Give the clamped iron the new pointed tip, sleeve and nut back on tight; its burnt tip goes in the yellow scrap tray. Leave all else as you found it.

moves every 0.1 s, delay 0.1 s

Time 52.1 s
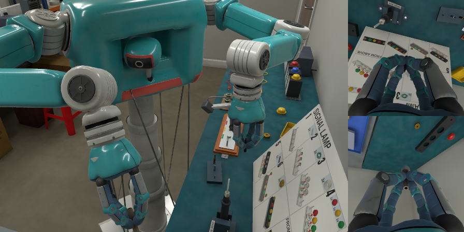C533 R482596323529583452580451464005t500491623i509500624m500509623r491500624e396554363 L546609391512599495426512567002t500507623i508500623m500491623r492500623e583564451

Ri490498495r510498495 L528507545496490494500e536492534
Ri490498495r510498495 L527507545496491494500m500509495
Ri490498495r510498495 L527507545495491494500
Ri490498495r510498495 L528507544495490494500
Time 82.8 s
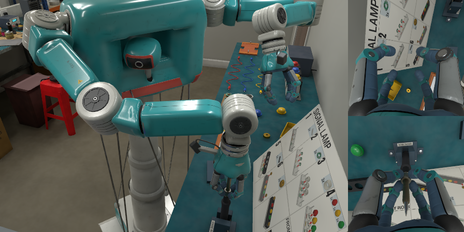C533 R532632369500600500591500542016t500485623i515500623m500514623r485500624e461582384 L574597420519588457420488441050t500531623i532500624m500468623r468500623e610556498

R499499501500447499500i502500499m500503500r497500500
R499499501501445499500t500499500
R499499501501445500500i502500501m500502501r498500501
R500498501500445500500t500499501r498500500
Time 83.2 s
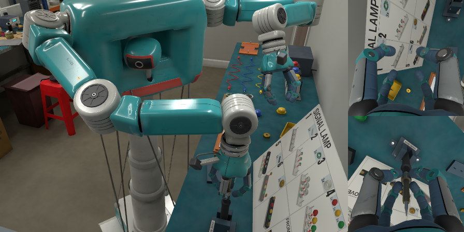C533 R532632369500600500539500592021t500482622i517500622m500517622r483500623e460579382 L574597420519588457420488441050t500531623i532500624m500468623r468500623e610556498

R500498501500444500500
R499499501500444500500i501500500m500501500e500498499
R499499501500445499500
R499499501500445499500
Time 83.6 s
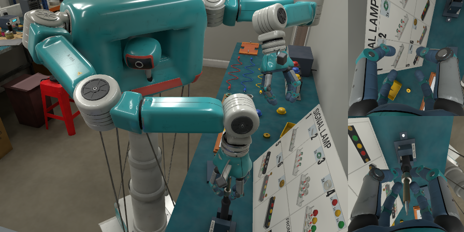C533 R532632369500600500448500586023t500481623i519500623m500518623r481500623e460577381 L574597420519589457420488441050t500531623i532500624m500468623r468500623e610556498

R500498500500445500500
R500499501500445500500
R500498501500445500500
R499498501501445500500
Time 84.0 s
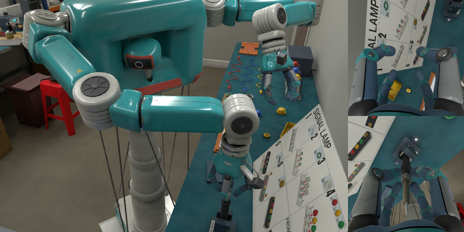C533 R532632369500600500404500530024t500481623i519500623m500519623r481500623e461575380 L574597420519588457420488441050t500531623i532500624m500468623r468500623e610556498

R499499501501445500500
R499499501500445499500
R500498501500444499500e499501500
R500498500500445500500
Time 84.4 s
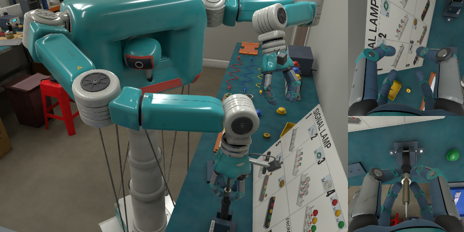C533 R532632369500600500414500450024t500481623i519500623m500519623r481500623e460573380 L574597420519588457420488441050t500531623i532500624m500468623r468500623e610556498

R499499501501445500500
R499499501501445500500
R500498501500445499500
R500498501500445499500
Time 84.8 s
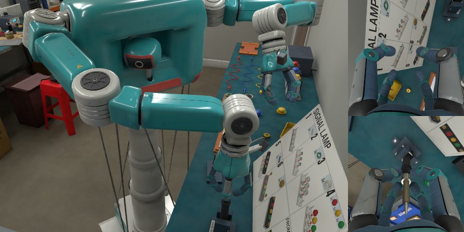C533 R532632369500600500479500402024t500481623i519500623m500519623r481500623e461572380 L574597420519589457420488441050t500531623i532500624m500468623r468500623e610556498

R499499501500444500500
R499499500500445500500
R500498500500445500500
R500498501500449500500
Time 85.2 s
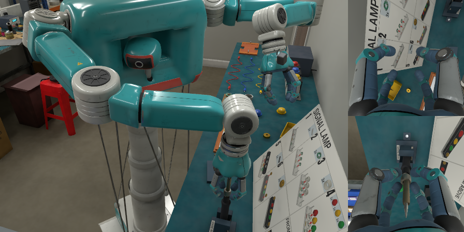C533 R532632369500600500558500419024t500481623i519500623m500519623r481500623e461570379 L574597420519589457420488441050t500531623i532500624m500468623r468500623e610556498

R499499501501468500500
R499499501501488500500
R499499501500498500500
hold
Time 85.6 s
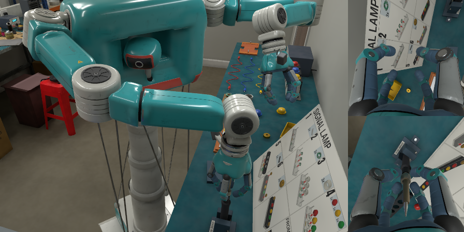C533 R532632369500600500590500456024t500481623i519500623m500519623r481500623e461569379 L574597420519588457420488441050t500531623i532500624m500468623r468500623e610556498

hold
R500498500t500504500i496500500m500497500r504500500
Rt500505500i495500500m500496500
R500498501500501500500t500505500i495500500m500496500r505500500
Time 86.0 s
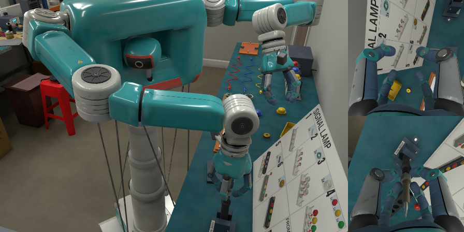C533 R532631369500600500590500456019t500484623i517500623m500517623r483500623e461569379 L574597420519588457420488441050t500531623i532500624m500468623r468500623e610556498

R499498501500503500500t500505500i495500500m500495500r505500500
R499499501500506500500t500500499i495500500m500495500r505500500
R500499501500512500500t500499499i497500500m500497500r500500499
R500499501499529500500t500507496i491500495m500492495r509500495
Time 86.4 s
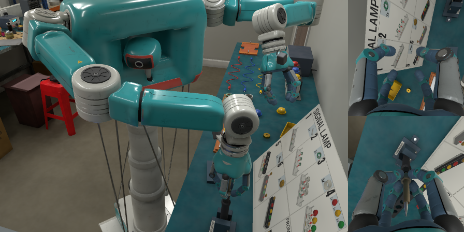C533 R532631369500600500585500447015t500485623i513500624m500514624r485500624e461569379 L574597420519588457420488441050t500531623i532500624m500468623r468500623e610556498

R499499501499546500500t500514494i483500490m500484490r517500490e499506500
R499499500500554500500t500517491i478500485m500479486r523500486
R499498500500556500500
R499498501499556500500
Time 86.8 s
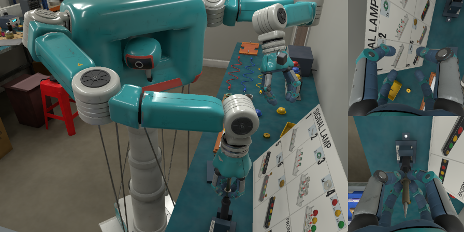C533 R532632369500600500535500406011t500488623i512500623m500512622r487500622e461571379 L574597420519588457420488441050t500531623i532500624m500468623r468500623e610556498

R499498501499555500500i480500487
R499498501500555500500
R499498501500555500500
R499498501500555500500
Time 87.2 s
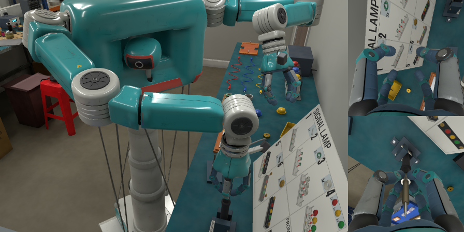C533 R532632369500600500446500416011t500488623i512500623m500512622r487500622e460572379 L574597420519589457420488441050t500531623i532500624m500468623r468500623e610556498

R499498501500555501500e501505502
R500498501500556501500
R500498502499556500500
R500498502499555500500
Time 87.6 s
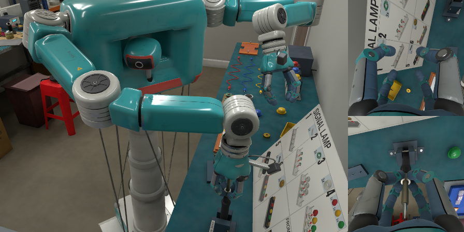C533 R532632369500600500403500474011t500488622i511500622m500513622r487500622e461574380 L574597420519589457420488441050t500531623i532500624m500468623r468500623e610556498

R500498501500555500500
R500498502500555500500e501506502
R500498502499555500500
R500497501499555501500
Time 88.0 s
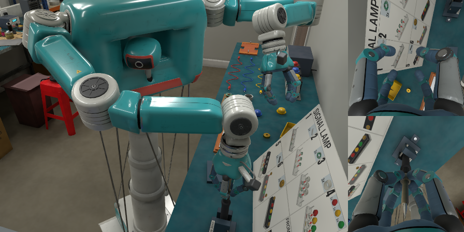C533 R531632369500600500422500562011t500488622i512500623m500513622r487500622e460576381 L574597420519588457420488441050t500531623i532500624m500468623r468500623e610556498

R501497501500556500500
R501498501500556500500
R501498501500555500500t500516491i479501487m500480488r521501487e501508504
R501497501499555500500i479501487r521501487
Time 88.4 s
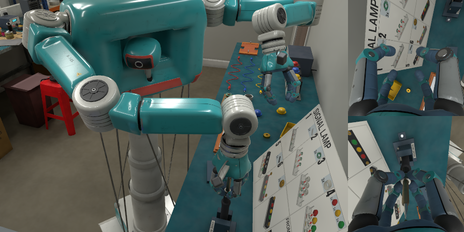C533 R531632369500600500483500599011t500488622i512500623m500513622r487500622e460577381 L574597420519588457420488441050t500531623i532500624m500468623r468500623e610556498

R501497501499556500500i479501487r521501487
R501498501500556500500i479501487r521501488
R501497500500555500500i479502487r521502487
R501497500500555500500t500516490i479502487r521502487
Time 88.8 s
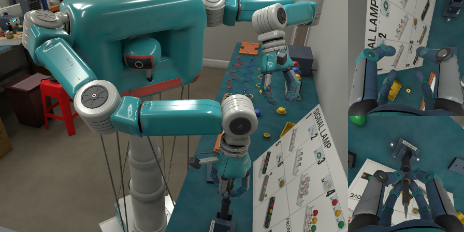C533 R531632369500600500570500572011t500488623i512500623m500513622r487500622e461581383 L574597420519588457420488441050t500531623i532500624m500468623r468500623e610556498

R501498500500551500500i479502487r521502487
R500498500500532500500i479502487r521502487
R500497500499512500500i479502487r521502487
Ri479502487r521502487
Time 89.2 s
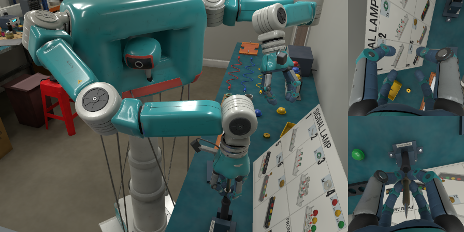C533 R531632369500600500596500530011t500488623i512500623m500513622r487500622e461582383 L574597420519588457420488441050t500531623i532500624m500468623r468500623e610556498

Ri479502487r521502487
Rt500513493i484502491m500485492r516502491
R500497500500498500500t500504498i494501498m500495498r506501498
R500497500500497500500t500499500i501500500m500501500r499500500
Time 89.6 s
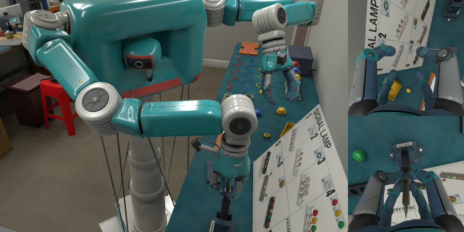C533 R531632369500600500595500530011t500488623i512500623m500513622r487500623e461582383 L574597420519588457420488441050t500531623i532500624m500468623r468500623e610556498

R500498500500495500500t500498500i502500500m500502500r498500500
R500498500500489500500t500497499i503500499m500503499r497500499
R500498500500471499500t500497499i503500499m500504499r497500499
R500499501500454499500m500502500
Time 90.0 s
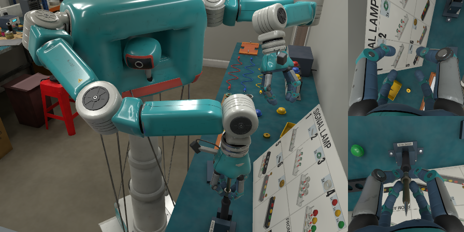C533 R532632369500600500590500544017t500484623i515500623m500515622r484500622e461581383 L574597420519588457420488441050t500531623i532500624m500468623r468500623e610556498

R499499501500447500500
R499499501500445500500i502500500m500501500e500497499
R499499500500445500500t500499501m500501501r499500501
R499499501500444500500m500502501r499500501
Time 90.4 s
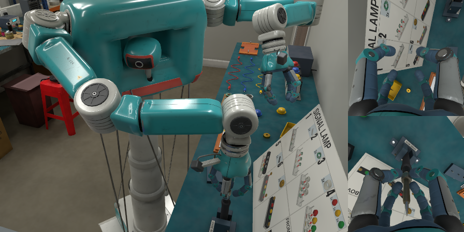C533 R532632369500600500532500595021t500483622i518500623m500517622r482500622e461579382 L574597420519588457420488441050t500531623i532500624m500468623r468500623e610556498

R499498501500444500500t500499501r499500501
R500499501500445500500t500499500
R500499501500445499500i501500500
R499498501501445500500
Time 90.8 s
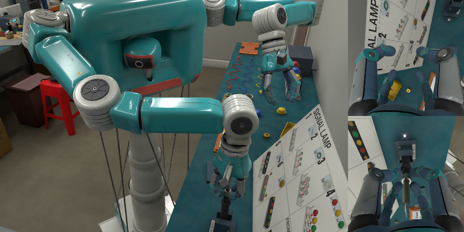C533 R532632369500600500451500587024t500481623i519500623m500519623r481500623e461577381 L574597420519589457420488441050t500531623i532500624m500468623r468500623e610556498

R499498501501444500500
R500499501500444499500e500500499
R500499500500445499500
R499498501500445500500
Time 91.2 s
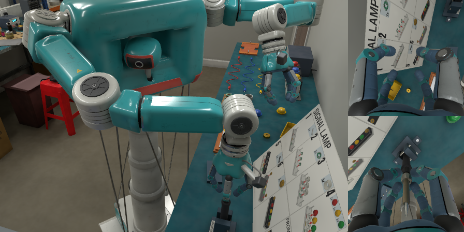C533 R532632369500600500402500521024t500481623i519500623m500519623r481500623e460575380 L574597420519589457420488441050t500531623i532500624m500468623r468500623e610556498

R499498501500445500500
R500499501500444500500
R500499500501444500500
R499498501501445500500
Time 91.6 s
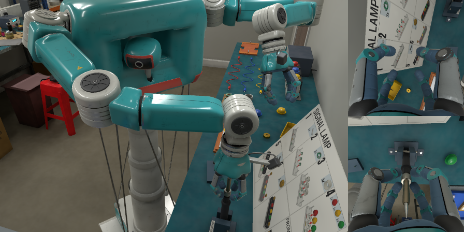C533 R532632369500600500425500434024t500481623i519500623m500519623r481500623e461573380 L574597420519588457420488441050t500531623i532500624m500468623r468500623e610556498

R499498501500445499500
R499499501500445499500
R500499501500444500500
R500498501500444500500
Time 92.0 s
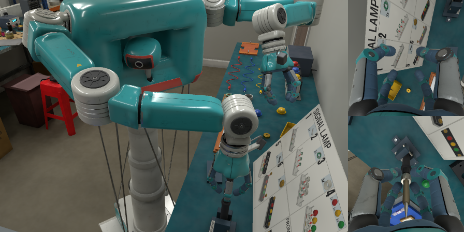C533 R532632369500600500488500401024t500481623i519500623m500519623r481500623e460571379 L574597420519588457420488441050t500531623i532500624m500468623r468500623e610556498

R500498501501445500500e501501501
R499498500501445500500
R499499501500444500500
R499499500500448499500
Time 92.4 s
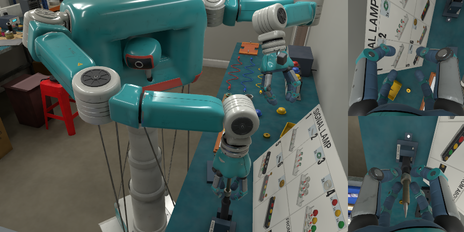C533 R532632369500600500566500425024t500481623i519500623m500519623r481500623e461571380 L574597420519589457420488441050t500531623i532500624m500468623r468500623e610556498

R500499501500468500500
R500498501500489500500
hold
hold
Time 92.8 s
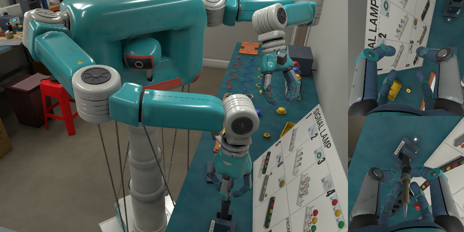C533 R532632369500600500590500456024t500481623i519500623m500519623r481500623e461570379 L574597420519588457420488441050t500531623i532500624m500468623r468500623e610556498

R499499501t500504500i497500500m500496500r505500500
Rt500505500i496500500m500495500
R499499501500501500500t500505500i496500500m500495500r506500500
R499499501500502500500t500505500i496500500m500494500r506500500
R499498501500506500500t500503500i496500500m500494499r501500499
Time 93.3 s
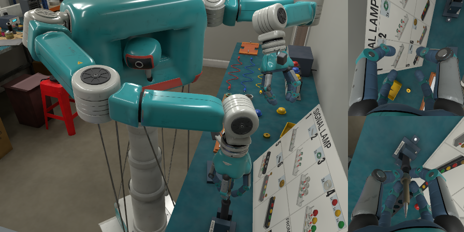C533 R532632369500600500589500454016t500485623i516500623m500515624r485500624e460570379 L574597420519588457420488441050t500531623i532500624m500468623r468500623e610556498

R500498501500513500500t500499500i495500500m500499499r500500499
R500499501500529500500t500502499i499500499m500496498r504500498
R499499501500546500500t500509496i491500495m500488494r514500494
R499499501500553500500t500514493i485500491m500481490r521500489
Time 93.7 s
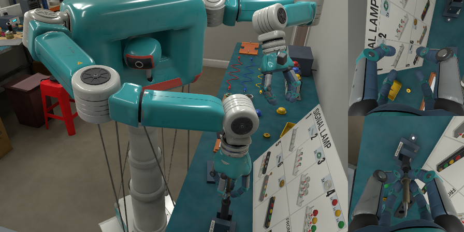C533 R532632369500600500576500435015t500485624i514500623m500514624r485500624e461570379 L574597420519588457420488441050t500531623i532500624m500468623r468500623e610556498

R499498501499555500500t500515492i482500489m500478487r522500487
R500498501499555501500i482500489e500505502
R500498501500555500500t500514492i481500489m500478487
R500498501500555500500t500515491r522500487
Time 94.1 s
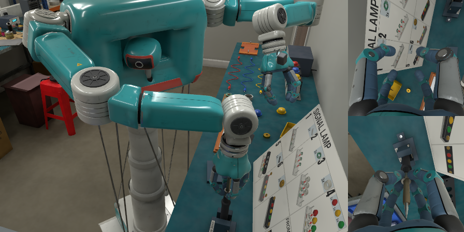C533 R532632369500600500505500400011t500488623i513500622m500513623r488500623e460571379 L574597420519589457420488441050t500531623i532500624m500468623r468500623e610556498

R500498501500555500500i480500488m500477486r523500486
R500498501499555500500t500516491
R499498501499555500500
R499498501500555500500
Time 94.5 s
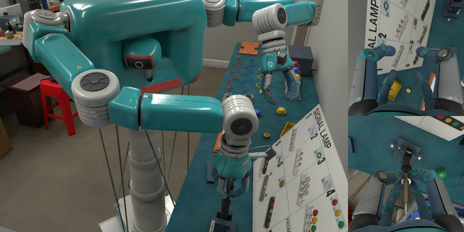C533 R532632369500600500430500429011t500488623i512500622m500513623r488500623e460573380 L574597420519588457420488441050t500531623i532500624m500468623r468500623e610556498

R500498501500555500500e501506502
R500498501500555501500
R499498501499555501500
R499498501499556500500
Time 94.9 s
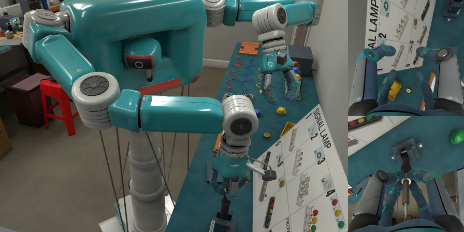C533 R532632369500600500401500514011t500488623i513500622m500513623r488500623e460575380 L574597420519588457420488441050t500531623i532500624m500468623r468500623e610556498

R499498501499555500500
R499498501500555500500
R500498501500555500500
R500498501500555500500e501507503
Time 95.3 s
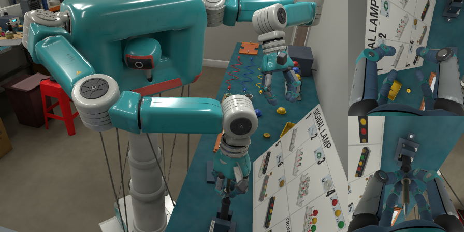C533 R532632369500600500435500576011t500488623i512500622m500512623r488500623e460576380 L574597420519589457420488441050t500531623i532500624m500468623r468500623e610556498

R499498501500555501500
R500498501500555501500
R500498501499555500500
R499497501499555500500
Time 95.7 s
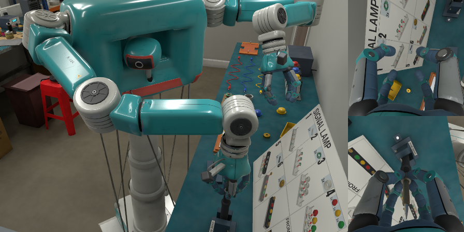C533 R532632369500600500523500597011t500488623i513500622m500512623r488500623e460579382 L574597420519589457420488441050t500531623i532500624m500468623r468500623e610556498

R500498501500555500500
R500498501500555500500e502508505
R500497501500552500500
R500498501500533500500
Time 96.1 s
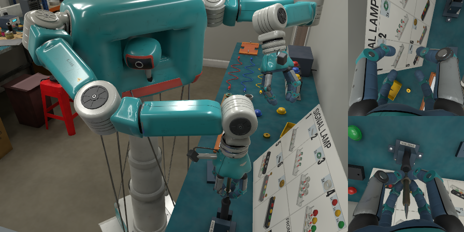C533 R532632369500600500582500558011t500488623i513500622m500512623r488500623e460581383 L574597420519589457420488441050t500531623i532500624m500468623r468500623e610556498

hold
hold
R500498501500500500500
Rt500513493i484500491m499482490r517500490
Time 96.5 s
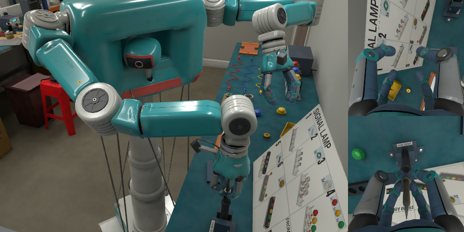C533 R532632369500600500595500532011t500488623i513500622m500512623r488500623e461582384 L574597420519589457420488441050t500531623i532500624m500468623r468500623e610556498

R500497501500499500500t500504498i494500497m500494497r506500497
R500497501500497500500t500499500i501500500m500501500r499500500
R500498501500495500500t500498500i502500500m500502500r498500500
R500498500500489500500t500497500i503500500m500503500r497500500
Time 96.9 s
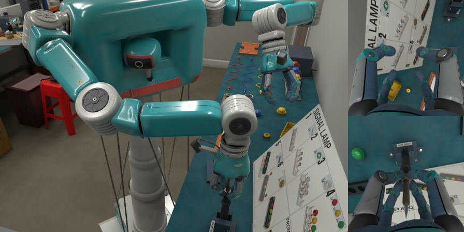C533 R532632369500600500594500534013t500486624i514500623m500513624r486500624e461582384 L574597420519589457420488441050t500531623i532500624m500468623r468500623e610556498

R499498500500472500500t500497499i504500499m500504499r497500499
R499499501500454500500t500496499i504500500m500504499r496500499
R499499501500446500500m500503500r497500500
R499499501500445500500t500499500i501500501
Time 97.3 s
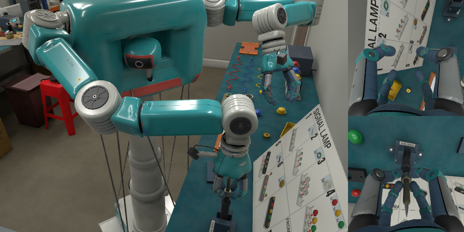C533 R532632369500600500573500568021t500482623i517500622m500517623r483500623e461580383 L574597420519588457420488441050t500531623i532500624m500468623r468500623e610556498

R499499501500445499500
R499499501501445500500
R500499501500445500500
R500498501500445499500e500498498
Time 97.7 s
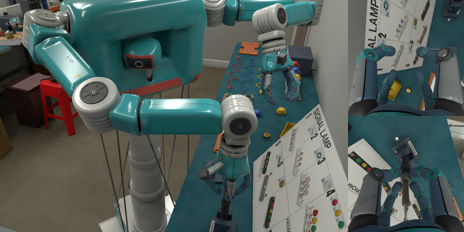C533 R531632369500600500499500600023t500481623i519500623m500518623r482500623e460578381 L574597420519588457420488441050t500531623i532500624m500468623r468500623e610556498

R499498501500445500500
R499499500500445500500
R500498500500445500500
R500498501500444500500
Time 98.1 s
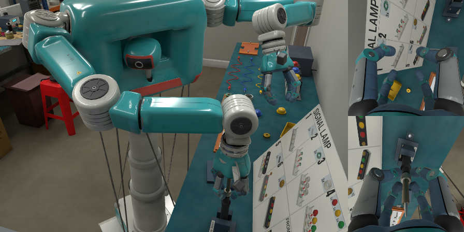C533 R532632369500600500425500567023t500481623i519500623m500518623r482500623e460576381 L574597420519588457420488441050t500531623i532500624m500468623r468500623e610556498

R499498501501444500500
R499499501501445499500
R499499501500445499500
R500499501500445500500e500500501
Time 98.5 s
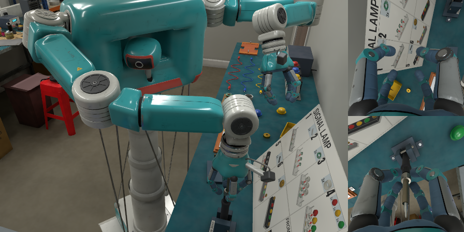C533 R532632369500600500401500489023t500481623i519500623m500518623r482500623e460574380 L574597420519588457420488441050t500531623i532500624m500468623r468500623e610556498

R500498501500445500500
R500499501501445500500
R499498500501445500500
R499498501500444499500
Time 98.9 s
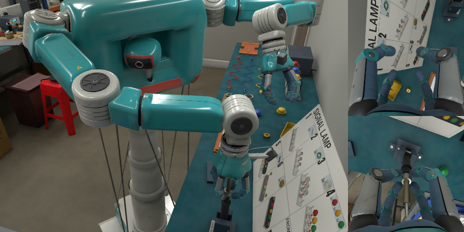C533 R532632369500600500441500420023t500481623i519500623m500518623r482500623e461573380 L574597420519588457420488441050t500531623i532500624m500468623r468500623e610556498

R499499501500444499500
R499499500500445500500
R500499501500445500500
R500498501500445500500
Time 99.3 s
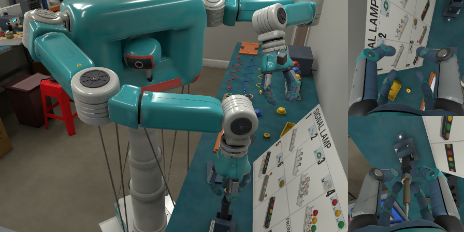C533 R531632369500600500520500402023t500481623i519500623m500518623r482500623e460571379 L574597420519588457420488441050t500531623i532500624m500468623r468500623e610556498

R499498501500445500500
R499498501501448500500
R500499501501468500500
R500499501500489500500
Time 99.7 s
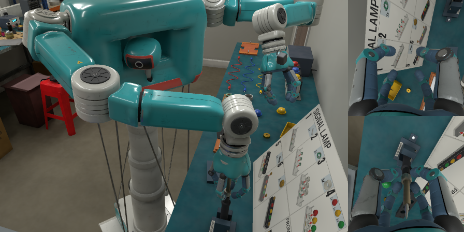C533 R531632369500600500585500447023t500481623i519500623m500518623r482500623e461569379 L574597420519588457420488441050t500531623i532500624m500468623r468500623e610556498

hold
hold
Rt500504500i496500500m500496500r505500500
Rt500505500i495500500m500495500
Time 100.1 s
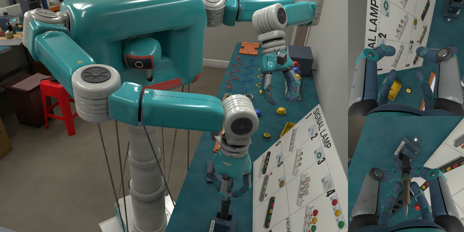C533 R532632369500600500590500456023t500482623i518500623m500518623r482500623e461569379 L574597420519588457420488441050t500531623i532500624m500468623r468500623e610556498

R499499500500501500500t500505500i495500500m500495500r506500500
R499499500500502500500t500505500i495500500m500494500r506500500
R500498501500506500500t500501500i495500500m500499500r501500500
R500499501500513500500t500505497i491500495m500491495r509500495
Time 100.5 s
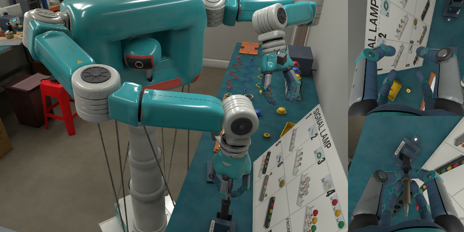C533 R531632369500600500588500453015t500486624i514500624m500515624r486500624e461569379 L574597420519588457420488441050t500531623i532500624m500468623r468500623e610556498

R500499501500530500500t500511493i483500489m500482489r518500489e499506501
R499499501500546500500t500516490i478500485m500477485r524500484
R499498501499553500500t500515491r523500485
R499497501499555500500t500514492
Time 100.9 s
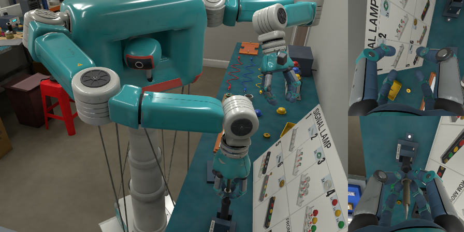C533 R532632369500600500554500416011t500488622i512500622m500513623r487500623e460571379 L574597420519589458420488441050t500531623i532500624m500468623r468500623e610556498

R499498501500555500500r522500486
R499498501500555500500
R499497501499555501500
R499498501499555501500
